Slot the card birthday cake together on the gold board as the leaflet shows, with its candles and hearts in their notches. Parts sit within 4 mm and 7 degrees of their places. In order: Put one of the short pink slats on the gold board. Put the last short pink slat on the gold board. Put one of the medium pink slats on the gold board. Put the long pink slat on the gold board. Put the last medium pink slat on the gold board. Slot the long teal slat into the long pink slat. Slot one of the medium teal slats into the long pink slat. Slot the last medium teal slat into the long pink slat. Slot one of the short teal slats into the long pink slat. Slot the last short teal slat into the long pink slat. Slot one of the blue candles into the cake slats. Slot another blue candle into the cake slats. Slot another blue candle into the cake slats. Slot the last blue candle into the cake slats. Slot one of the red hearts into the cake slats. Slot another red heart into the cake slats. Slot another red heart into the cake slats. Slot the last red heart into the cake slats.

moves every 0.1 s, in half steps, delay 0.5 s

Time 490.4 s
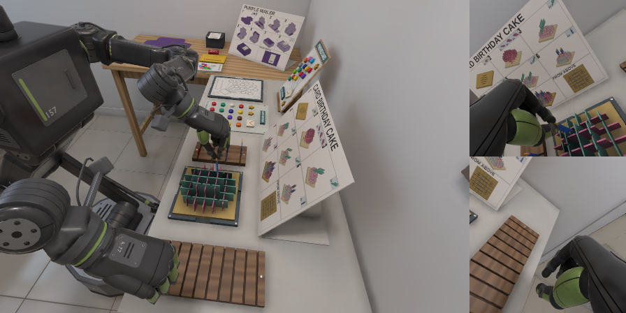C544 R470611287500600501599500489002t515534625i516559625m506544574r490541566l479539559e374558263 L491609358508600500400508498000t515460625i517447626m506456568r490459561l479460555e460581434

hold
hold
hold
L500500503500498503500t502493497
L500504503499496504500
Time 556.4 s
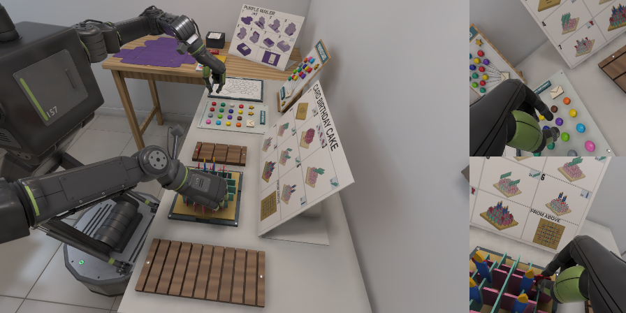C544 R492633343515594529597491478000t515541625i516554626m506544568r490541561l478540555e411566281 L484612452500600499400500508003t515466625i516440625m507456574r490460566l479461559e417575518

hold
hold
R498500499
Rt500504499i500496499
R497498500t500501500i500499500
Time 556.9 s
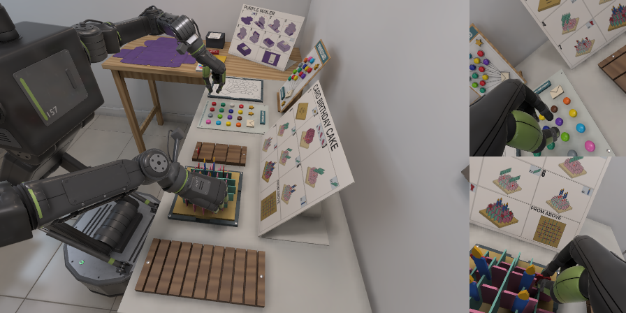C544 R492634342515594529597491478000t516541625i516554626m506544568r490541561l478540555e411567281 L484612452500600499400500508003t515466625i516440625m507456574r490460566l479461559e417575518

Rt500499500i500501500
Rt500497500i500503500
Rt501495500i500505500
Rt500494499i499505499m500500502r500500502l500500502
Rt500494500i500503500m500499503r500499503
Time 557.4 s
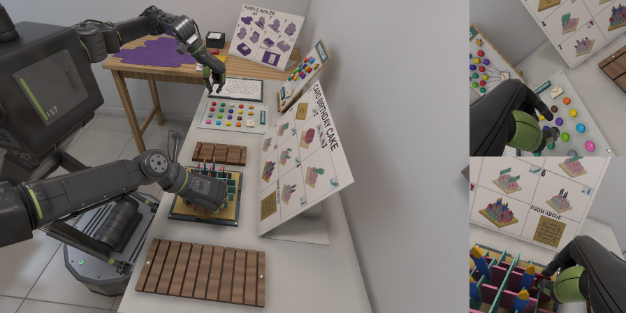C544 R492634342515594529597491478000t516541625i516554626m506544568r490541561l478540555e411568281 L484612452500600499400500508003t515466625i516440625m507456574r490460566l479461559e417575518

Rt499494500m500499504r500498503
Rm500500502r500499503l500500502
Rm500500502
Ri499499499m500501502l501499502
Rt500499500r500500501
